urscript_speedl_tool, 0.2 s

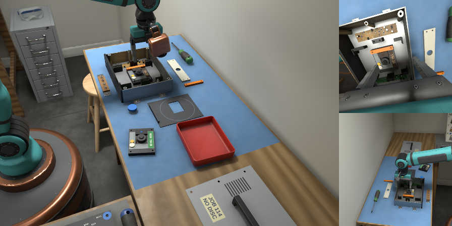R -72 548 934, 0 100 0, 92 0 38, 92. Camera 633, 2 67 74, 100 -3 0

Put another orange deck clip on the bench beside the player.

speedl(in_tool([0.084, -0.101, 0.057, 0.00, 0.00, 0.00]), a=5)
rq_move(41)
